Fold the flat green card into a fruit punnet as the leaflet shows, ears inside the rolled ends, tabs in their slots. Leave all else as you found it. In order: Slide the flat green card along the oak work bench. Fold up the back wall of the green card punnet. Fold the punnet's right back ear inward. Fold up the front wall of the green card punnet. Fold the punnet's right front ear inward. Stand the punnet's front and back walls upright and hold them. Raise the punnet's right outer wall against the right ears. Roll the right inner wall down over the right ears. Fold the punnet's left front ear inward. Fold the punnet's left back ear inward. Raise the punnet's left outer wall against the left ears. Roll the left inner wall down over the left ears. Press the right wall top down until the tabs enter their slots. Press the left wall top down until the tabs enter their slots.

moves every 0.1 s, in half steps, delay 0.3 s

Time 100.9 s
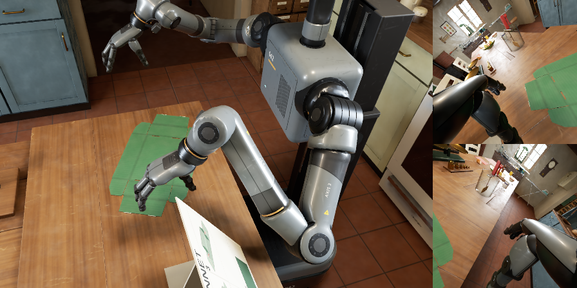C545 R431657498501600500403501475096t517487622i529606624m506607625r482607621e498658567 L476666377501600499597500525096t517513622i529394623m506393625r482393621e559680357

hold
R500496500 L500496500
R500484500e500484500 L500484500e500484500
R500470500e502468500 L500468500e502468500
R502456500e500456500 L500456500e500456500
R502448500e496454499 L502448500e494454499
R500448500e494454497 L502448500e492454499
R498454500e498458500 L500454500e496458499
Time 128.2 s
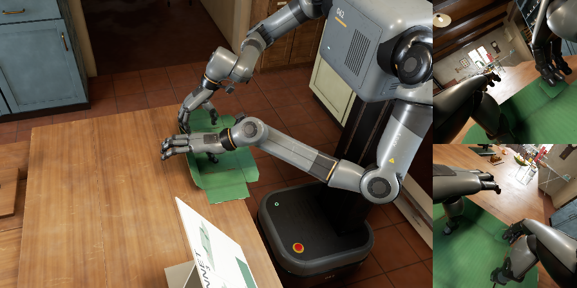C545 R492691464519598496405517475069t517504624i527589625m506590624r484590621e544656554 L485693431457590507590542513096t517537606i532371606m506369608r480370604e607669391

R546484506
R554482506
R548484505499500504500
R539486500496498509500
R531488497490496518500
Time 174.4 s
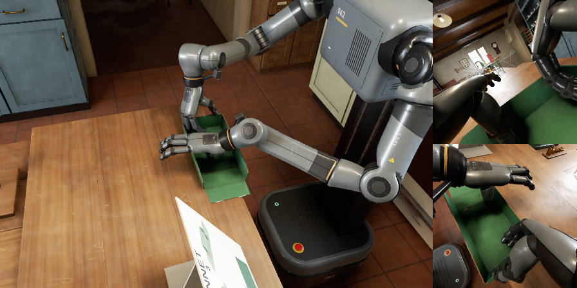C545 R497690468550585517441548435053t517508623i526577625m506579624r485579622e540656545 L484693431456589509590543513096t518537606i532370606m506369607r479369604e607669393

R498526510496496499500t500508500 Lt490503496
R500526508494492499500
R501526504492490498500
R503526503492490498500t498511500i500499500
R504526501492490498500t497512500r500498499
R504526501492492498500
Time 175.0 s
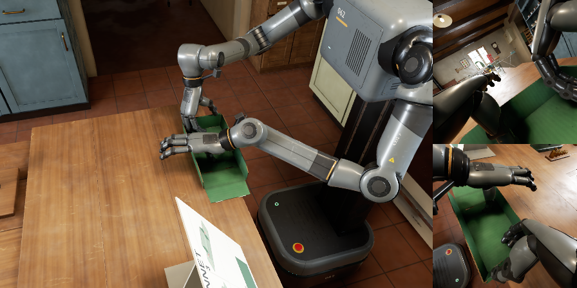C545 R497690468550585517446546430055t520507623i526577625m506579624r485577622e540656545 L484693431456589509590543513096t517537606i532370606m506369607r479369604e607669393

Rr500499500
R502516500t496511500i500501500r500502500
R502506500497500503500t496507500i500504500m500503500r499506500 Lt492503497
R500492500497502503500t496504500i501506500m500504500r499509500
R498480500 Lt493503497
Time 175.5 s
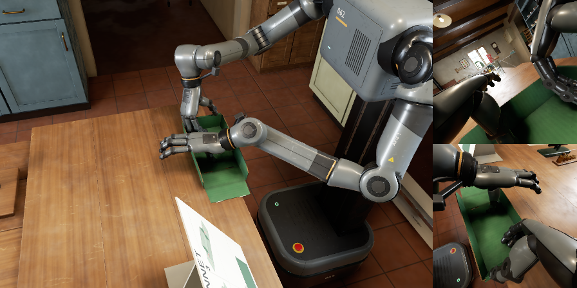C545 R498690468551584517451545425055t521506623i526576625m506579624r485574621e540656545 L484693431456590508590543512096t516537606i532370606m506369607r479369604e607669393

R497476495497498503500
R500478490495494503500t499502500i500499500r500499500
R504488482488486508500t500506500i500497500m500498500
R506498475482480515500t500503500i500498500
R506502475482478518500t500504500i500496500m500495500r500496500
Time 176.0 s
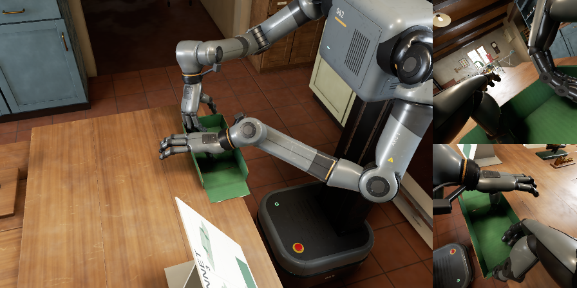C545 R498686468550585517451543424055t517510623i527582625m506583624r484583621e540655546 L484693431457590508590542512096t516537606i532370606m506369607r479369604e607669392

R507502477484478519500i500498500m500499500r501494500
R504510482487480520500t501510499i500494500m500498500 Lt494502497
R503516484487482522500t500503500i500496500m500496500
R503524486489486520500t500504500i500495500m500490500r500495500
R501530488489488520500t500502501i500495500m500488500r500495500
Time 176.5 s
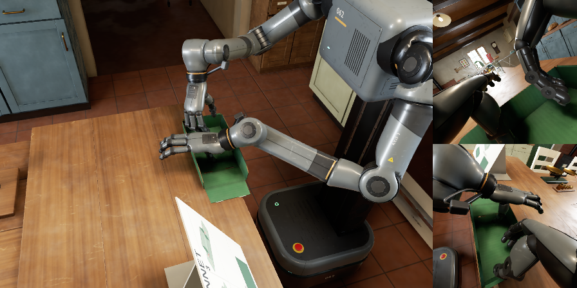C545 R499685462534593511461525411046t517516623i526578625m506579624r485577621e543657548 L484693431457590508590542512096t516537606i532370606m506369607r479369604e607669392

R500534490492488517500t500503500i500495500m500495500r500495500
R500534492495490513500t500504500i500495500m500496500r500495500
R499532494496496507500t500504500i500495500m500498500r500496500
R499528496497498503500t500504500
R498526498t500502500
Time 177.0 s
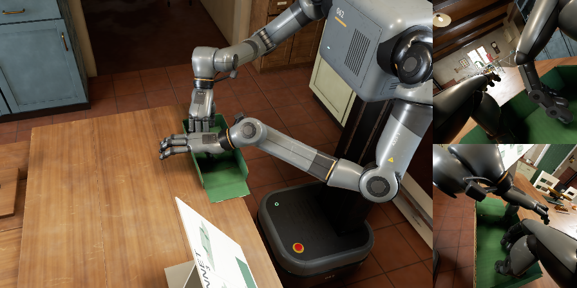C545 R500692459516599506470510405031t517522624i526570625m506569625r485570621e548660551 L484693431457590508590542512096t517537606i532370606m506369607r479369604e607669392

R497526497t500507498i500495499m500497499
R498526500t500501500i500499500m500501501
R497528503i500501500
Rt500498501i500503501m500504502
Rm500505503r500502501 Lt494503497
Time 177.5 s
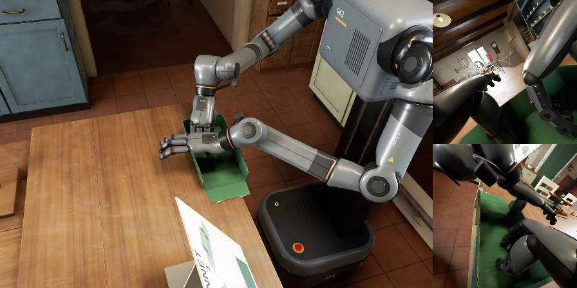C545 R499697458512599503472506404019t517528623i525564624m506564623r486566620e549661551 L484693431457590508590542512096t517537606i532370606m506369607r479369604e607669393

Ri500504501m500506503
Rr500503501
Ri500505501m500507504 L498522489
Rm500508504 L499512494
L500502498
Ri500505502m500509505r500503501 L500490500
Ri500506502m500510505r500504502 L500476498
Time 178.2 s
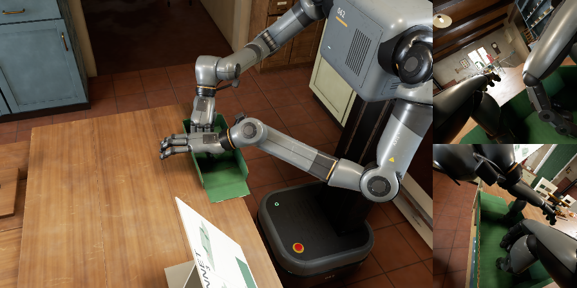C545 R499697458511599502472505404020t517527624i525565624m506563623r486566620e550661551 L484693431456590508590543512096t516537606i532370606m506369607r479369604e607669393

L511456498t502502499e505490479
R499528504i501507502m500511505 L525444499t505501500
Rm500512505 L540450497
Ri501508501 L551466493501500496500
Rm500513505 L559490482505496487500
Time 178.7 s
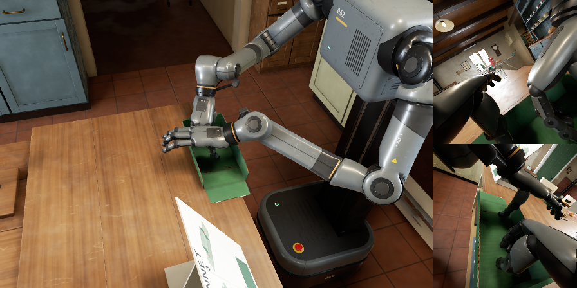C545 R499697458511599502472505404020t517527624i525564625m506563623r486566621e550661551 L488684431454588507589545511096t514537606i532370606m506369607r479369604e609668389

Rm500514505r500504501 L559510472510490475500t501500500
L551522464511488470500
Rm500515505 L539528462510488465500
L523532460510488465500
Rm500516506 L513534462510488465500
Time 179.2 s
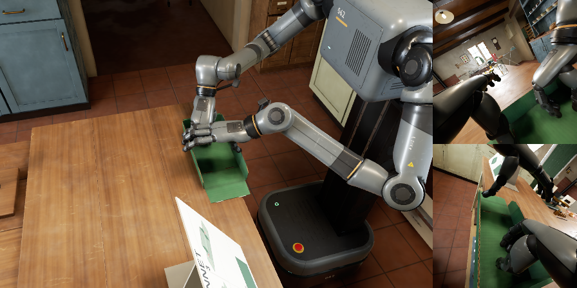C545 R499697458511599502471505404022t517527624i525567625m506564623r486567621e550661552 L504681426466594510593531519096t517537606i532370606m506369607r479369604e619666384

L508536465509490469500
Rm500517506 L505534470506492475500i500501500m500501500r500501500e488492489
L503526478503494484500
Rm500518506r500503500 L499516485t500497502i500503503m500503503r500503502
Ri500504502 L498514491i500501501m500501500
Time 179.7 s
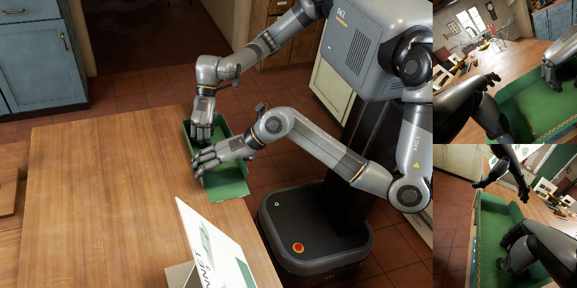C545 R499697458511599502471505404022t517527624i525567625m506564624r486567621e550661552 L511688418490598516596505529096t517537606i532370606m506369607r479369604e618665382

Rm500519506 L495512493t500498501i500501501m500501501r500501502
L495510493t500499501i500501501r500503503
Ri500504501m500520506r500498500 L495508495t499494504i500504503m500502502
Rr500497500 Lt500498502i500501502m500501502r500502502
Ri500503500 L497504497t500497502i500501501m500501501r500501501
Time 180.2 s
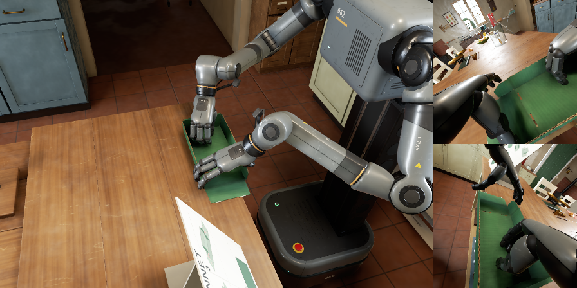C545 R499697458511599502471505404022t517527624i525567625m506565624r485570621e550661552 L512692415494598517595500531096t517534608i532372608m506371609r480372607e619664381

Rm500521506 Lt500493505i500504503m500503502r500503502
Lt500493504i500504502m500503501r500505504
Lt500496503
Rm500522506 Lt500498501i500502501m500501501r500503503
Ri500502500
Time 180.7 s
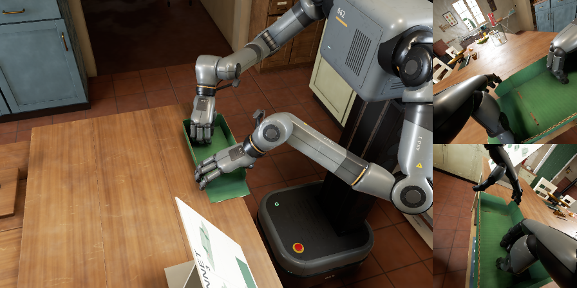C545 R499697458511599502471505404022t517527624i525567625m506564624r486567621e550661552 L512692415494598517595500531096t517528612i531377612m506374611r480377610e619664381

Rm500523506 Lt500498501
L494504499r500501500
Ri500501500m500524506 L494504501
hold
Rm500525506 L494502501t500499501
L493502503
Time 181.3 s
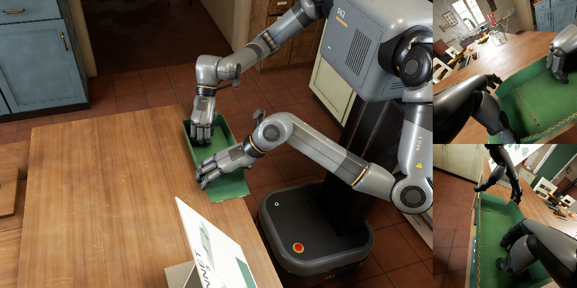C545 R499697458511599502471505404023t517527624i525568625m506564624r486567621e550661552 L512692415494598517595500531096t517527613i531378612m506375612r481380613e619664381

Ri500500501m500526506
L494504501
hold
Ri500499500m500526506 L494504501
Rm500526506 Lt501499501
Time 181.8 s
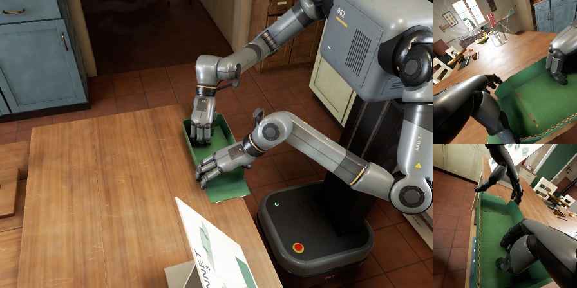C545 R499697458511599502471505404023t517527624i525568625m506565624r486567621e550661552 L512691415494598517595500531096t516526614i531378612m506375612r481380613e618664381

L494504501
hold
L494504501i500501501m500501501r500500501
Ri500498499
L494504501
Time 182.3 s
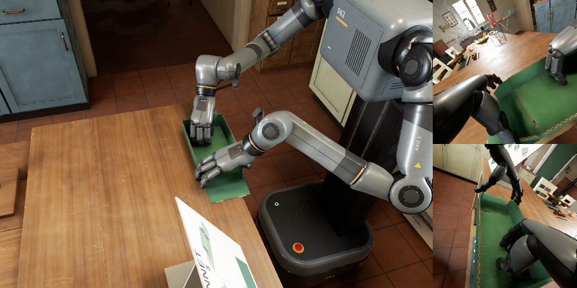C545 R499697458511599502471505404023t517527624i525567625m506565624r486567621e550661552 L511691416494598517595500530096t516526614i531378612m506375612r481380613e618664381

Rm500527506 Lt501499501r500501500
L494504501r500501500
Ri500501500 L494506501
L493506503i500501501m500501500
hold
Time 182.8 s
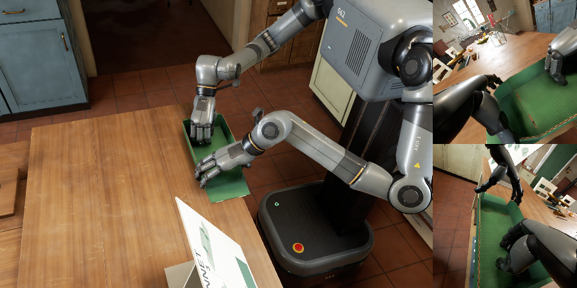C545 R499697458511599502471505404022t517527624i525566624m506565624r486567621e550661552 L511691416494598517595500531096t516525615i531378613m506376613r481381614e618664381

hold
L496504501t501500501
L493504503
L493506503t501499501
Li500502501m500501501r500501501
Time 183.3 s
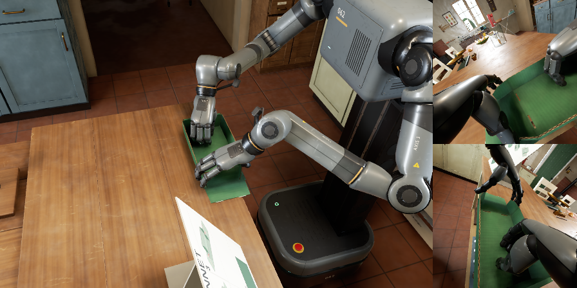C545 R499697458511599502471505404022t517527624i525567624m506565624r486567621e550661552 L511691417494598517595500530096t516525615i531378613m506377613r481381614e618664382

Rm500527506 L494504501t500498501
L493504503
L493506503t500499501
L493506503i500502501
L493506505
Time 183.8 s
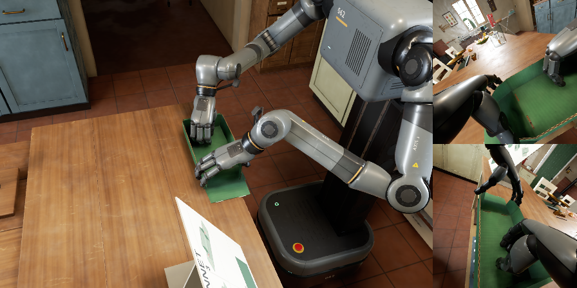C545 R499697458511599502471505404023t517527624i525567624m506566624r486567621e550661552 L511691418494598517595500531096t516525616i531379614m506378614r481382614e617665382

L492506507t501499501i500503502r500501500
Rm500528506 L492504507t501497502i500503502m500501501
L492504508t501496502i500504502r500501501
L492506510t501492502i499510506m500508506r500504503
L490506516500496498500r501508505
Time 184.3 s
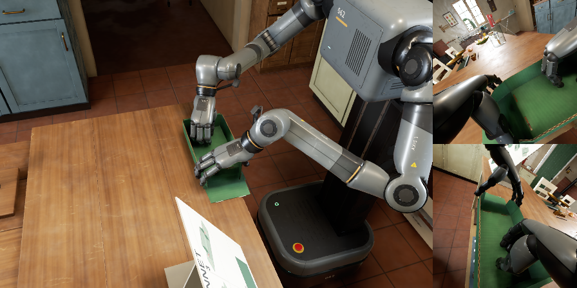C545 R499697458511599502471505404023t517527624i525567624m506566624r486567621e550661552 L510692419494598517595501531096t516524617i531380614m506378614r481383615e616665383

L487504522500492498500r501507504
L487506532501490496500t501496501
L485506538501488496500t502496501i500507503m500501500
L487506542501488496500t505496502
Rm500529506 L485506540501488496500t508497502i500505502
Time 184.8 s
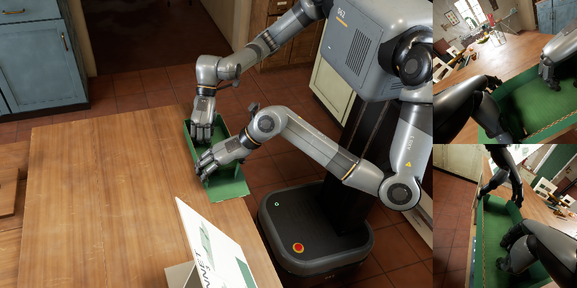C545 R499697458511599503471506404022t517527624i525567624m506565624r486567621e550661552 L509692422494598517594500535096t514517619i530384618m506386620r482390619e613667386

R502528500i500500501 L483504537500490498500t510496503
L485504531502490498500t511494503i500503501r500501500
Rm500529506 L487502522t512493504m500501500
L488502516t512492504i500503501
L489502512t510492504i500504502m500502501
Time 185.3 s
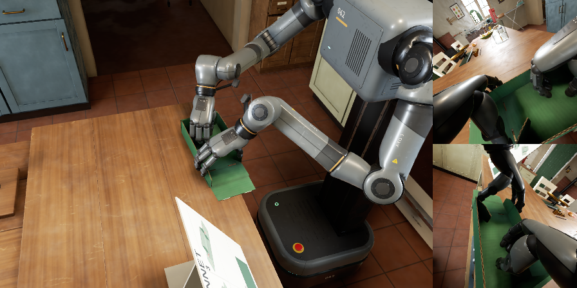C545 R499697459510599503471506405022t517527624i525566625m506566624r486567621e550661552 L507692430495599516591498542096t504518617i530388619m506386620r482390620e607669392

Ri500501500 Lt503495502i500504502
Rm500525506 Lt502495501i500504502m500502501
L499504494500500500500t501494501i500506502m500502501
R502530498m500524506 L505504479500504502500t501494501i500507502m500503501
L511502459500508502500t500493502i499509504m500506503e526490465
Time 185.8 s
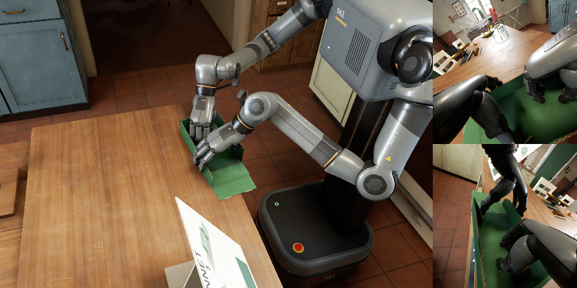C545 R499697459510599502471505404024t517527624i525566625m506568624r486567621e550661552 L505692433495598517590497545096t516508622i529390621m506388621r482391619e605670394

Rm500523506 L514502444500508500500t500487504i499515506m500511504
Rm500523506 L516502436500508500500t500487503i499515505r500501500
Rm500523506 L519504431t500486502i499517504m500510501
R502530502m500522506 L521502431498504500500t500488500i499515502m500507500
L517500440500502502500t500491499i499511501m500505500
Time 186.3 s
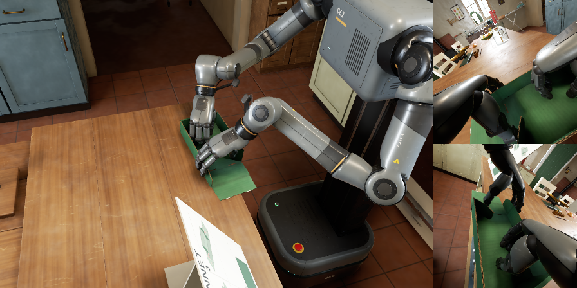C545 R499697458510599502471505404023t517527624i525567625m506567624r486567621e550662552 L508691425494598517592499540083t517496625i529396624m506397624r482391619e612667387

R502530502i500500499 L513502452499500504500t501492498i500508500m500504500r501507502
Rm500521506 L507502471t501493498i500507500m500505500r501508502
L500502490t501486496i499516498m500515499
Lt499514499i500500498m500507500r501515501
Ri500500501
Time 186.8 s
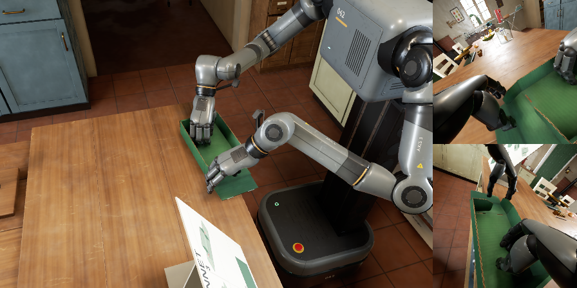C545 R499697458510599502471505404023t517527624i525566624m506567624r486567621e550661552 L514691410492598516593501538052t518479625i527414627m506407625r482395621e622664381

Rm500520507 Li501490498m500498500
Li500495500r500505499
R496504499500500500500 Li500499500r500503499
R496504499m500520506
Rm500516504
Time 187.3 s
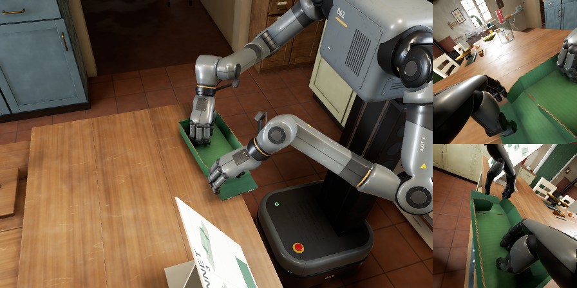C545 R499697458510599502471505404023t517527624i525567625m506567624r486567621e550661552 L514691410492598516593501538059t517490624i527415624m506415625r484412622e622664381

Rm500510502
Rm500508502
R500514500503500495500m500506501 L500502498i500501501
R502522502506500493500m500504501 L506504493499498506500
R505532503506500491500m500503500 L515504489497496514500
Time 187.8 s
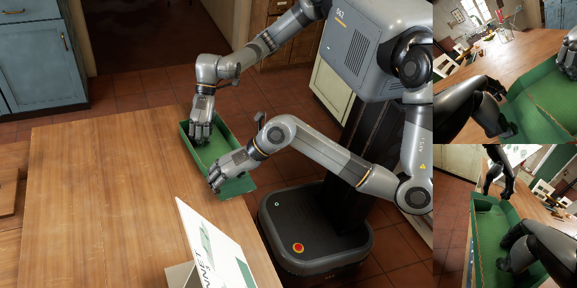C545 R498696458509600501471503404027t517527624i525566625m506575628r486567621e550661552 L513691410492598516593501538061t517491624i527414624m506415625r484414621e622664381

R507540506508500490500m500502501 L519504488497494516500i500501500
R508546510509500488500m500501501 L519504488496494518500
R510546510m500499502 L525504489494494525500
R510544512m500499503 L533504489495490532500
Rm500498504 L537504490494490536500
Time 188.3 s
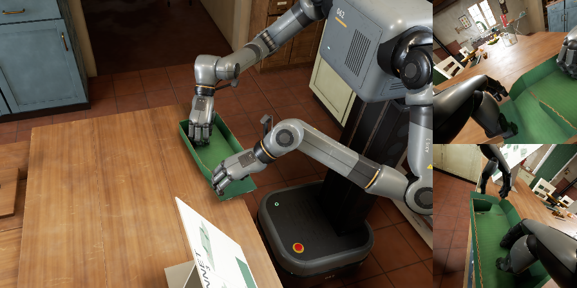C545 R498697457510599502471505404026t517527624i525566625m506573625r486567621e549661551 L517691408483598514591511541060t517492624i527415625m506415625r484414621e632664382

Rm500497505 L536504494494490538500
Rm500496505 L536504496496490538500
Rm500495504 L534504495496490538500
Rm500495504 L528506496497492532500e561500620
Rm500495503 L520506500497496524500
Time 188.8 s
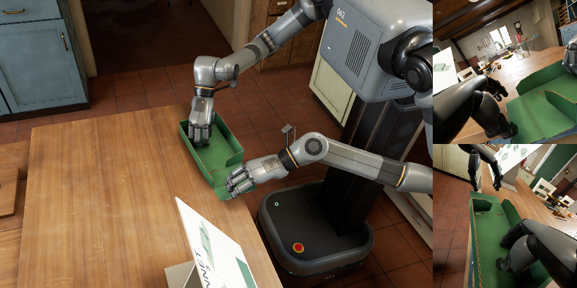C545 R498697457510599501471504404025t517527624i525566625m506571624r486567621e549661551 L525691405453588506579540546060t517492624i527415625m506415625r484414621e656664398

Rm500494503 L510506502499498512500
Rm500493503
Rm500492502
hold
Rm500492501
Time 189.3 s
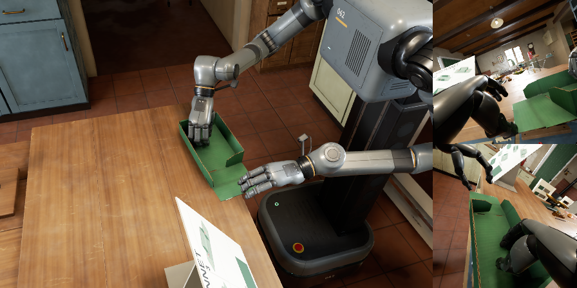C545 R498696457510599501471504404025t517527624i525566625m506571625r486567621e549661551 L531691404435576501567556548060t517492624i527415625m506415625r484414621e666664420

Rm500492501
Rm500491501 L493500503
Rm500496502 L491502502
Rm500501503
hold
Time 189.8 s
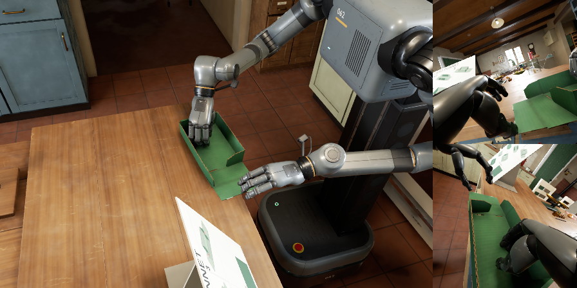C545 R498697457511599501472504404021t517527624i525566625m506562624r486567621e549661551 L531691404435576501567556548060t517492624i527415625m506415625r484414621e665664420

Rm500505503
Ri500501500m500507503
R504538511m500508503 L494494501500498498500t500499500r500501500
R503532505m500510503 L492484498499496494500t500495500i500502500m500502500
R502526502m500512504 L488474499501492486500t500501500i500499500m500501500r500502500e485500431
R500522500508502492500m500514504 L484468498502490480500t500495500i500502500m500502500e468506423
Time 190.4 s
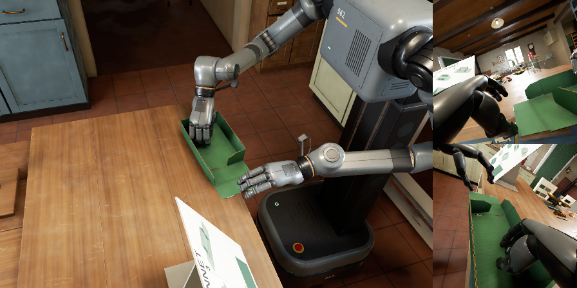C545 R499697457512599502472505404018t517527624i525566624m506558623r486567621e549661551 L531691404435576501567556548060t517492624i527415625m506415625r484414621e665665419

R497522497m500515504 L480470498505492477500t500499500i500501500
R494522499506506493500i500501501m500515504 L477478501506496475500i500501500r500502500
R492522500504510493500m500515504r500502501 L469488503504500474500t501492499i500504499m500504499r500503500
R492522500504512493500m500515504r500503501 L454494504504506474500t500499500i500503500m500503500
R489522502505512495500m500515504 L437498509504512472500t500494500i500503500r500503500
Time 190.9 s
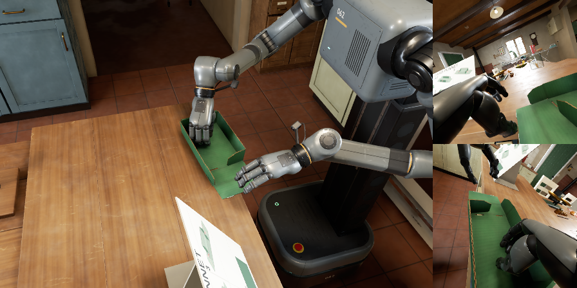C545 R498697457512599504470507405020t517527624i525566624m506562623r486565621e548661549 L528684404447585499571545555055t517488624i527417625m506417625r484416621e656667403

R489522502505512495500m500515505 L426498512505518468500t500502500
R490524506503512495500 L418498517505522468500t500499500i500501500r500503500
R492524507501510494500m500514505r500502500 L416498518504524472500t500495499i500504499m500502499
R492526507501508494500m500514505r500502500 L420498517506522475500t500501500i500501500m500501500r500502500
R494528507499506496500i500502500 L429498515507520477500t500496500i500503500m500502500
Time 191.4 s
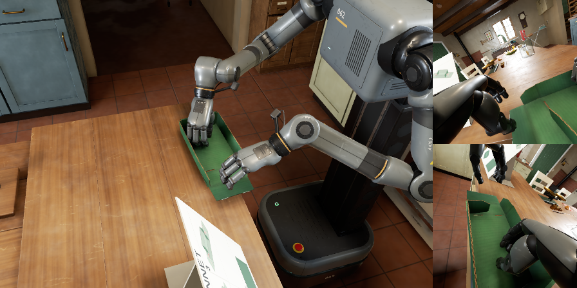C545 R497697456513599503462508408022t517527624i525566625m506565623r486566621e549662549 L515682407471595507585523548048t517484624i527420625m506420625r484420621e628671393

R496532509497504497500m500514505 L440498513506516483500t500502500i500501500r500501500e423478487
R496536509496502499500 L455502508505512489500t500498500m500501500r500501500
R496538509498502498500m500515506 L472504504503508495500t500502500m500502500
L485504501t500501500
Rm500515506
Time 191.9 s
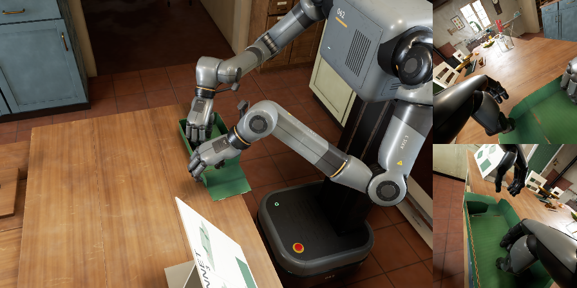C545 R497697456512599499458504409022t517527624i525566625m506566623r486567621e551663550 L499682411491599515594503533043t517481623i526423625m506422624r485422621e606667389

R494538507503502495500i500499500 L492504498
L492504498500500498500
Rm500516506r500500501
Rr500499500
Rm500516507
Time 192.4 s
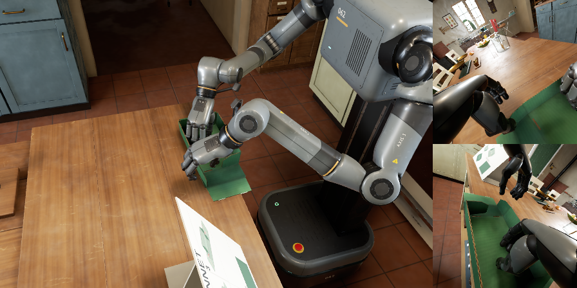C545 R497697456510599496458500409022t517527623i525567625m506566623r486568621e552663550 L496681412494598517595500530043t517483623i526424624m506424624r485423621e602666389

Rr500499500
Rm500517507r500499500 L492508498
L491510496
R496538509 L491508496
Rm500518507
hold
Rm500519507
L497510497500498500500
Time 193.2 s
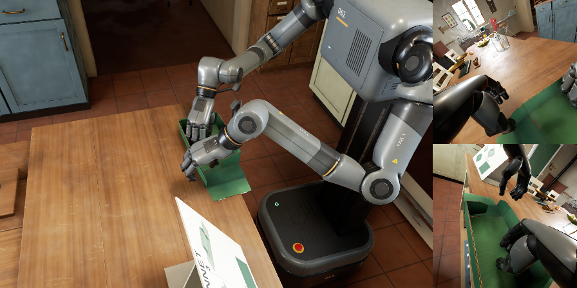C545 R497697456510599495458500409022t517527624i525567625m506565624r486567621e553664551 L495682411495598517595500530043t517483623i526423624m506424624r485423621e602666389

L507522495500490500500
L514534493500486498500
Rt499500500 L509544496
Rm500520506 L502544498500496500500
L500536502
L502524502
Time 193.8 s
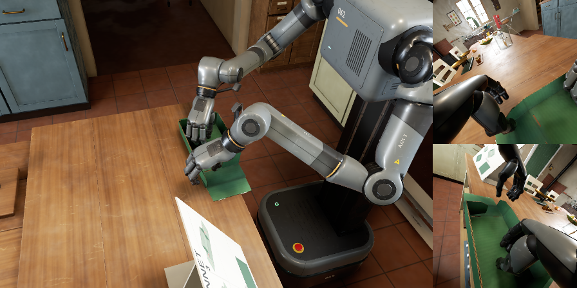C545 R497697456509599495458499409022t517527624i525567625m506565624r486567621e553664551 L498686410493598516593500536043t517483623i526423624m506424624r485423621e607668390

L509512506
Rm500520506 L516508510
L520506511500500498500
L521506515
Rm500521506 L520506519
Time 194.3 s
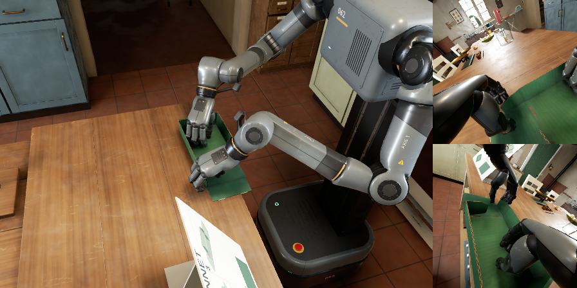C545 R497697456509599495458500409022t517527624i525567625m506566624r486567621e553664551 L502692411493598516593501537043t517483623i526423624m506424624r485423621e612669391

L518506520
L512506521
L507506516
L500506508i500502500
hold
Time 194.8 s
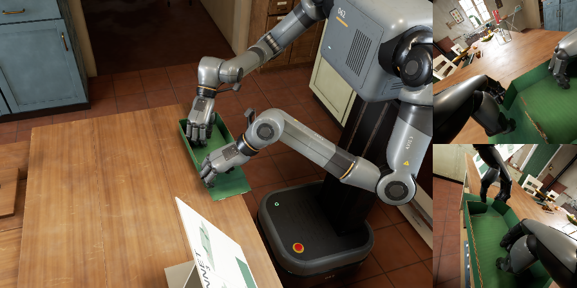C545 R497697456509599495458500409022t517527624i525567625m506566624r486567621e553664551 L508692416493598516593501537043t517483623i526423624m506424624r485423621e616671393

hold
L492504507
L493504513i500501501
L491504521
L488504524
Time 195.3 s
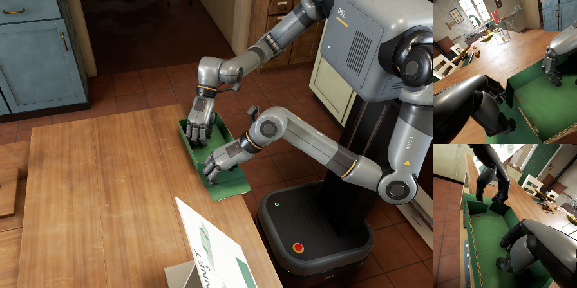C545 R497697456509599495458500409022t517527623i525567625m506566624r486567621e553664551 L510693418493598516593500537043t517483623i526424624m506424624r485423621e617671394

L484506525500496498500
L482506527501490496500t500501500i500499499m500499500
Rt499499501 L481504529501488496500
L481504529500488498500t500502500i500497499m500498500r500498500
Rm500521506 L483506529500488498500t500503500i500495500m500497500r500497500
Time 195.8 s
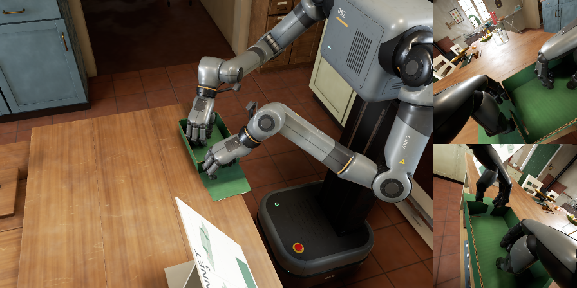C545 R497697456509599495458500409022t517527623i525567625m506566624r486567621e553664551 L508693424493598516592500539042t517483623i526425625m506424624r485423621e613672398

Rt499498500 L482506527501488496500t500503500i500495500e477502520
L485506523501492496500t500507500i501492500m500495500r500495500e479502514
L486504517500496498500t500505500i500495500m500498500r500498500
L488504510t500510500i501491500m500494500r499493500
Rt499497500 L490504506500498500500t500503500i500495500m500498500r500497500
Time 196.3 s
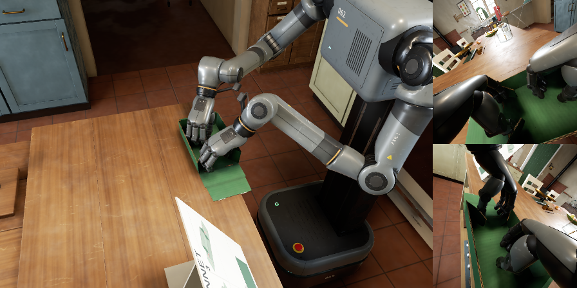C545 R497697456510599496458500409022t517528624i525567625m506566624r486567621e553663551 L506693431493598516587498549049t517485623i527420625m506421624r485421621e609673403

L491506504t500506500i501491500m500493500r499493500
Li501493499
L494504499500502498500m500495500
L497504493t501500500i500499500m500499500r500500499
L501504476500506500500i500501500m500501500r500501500
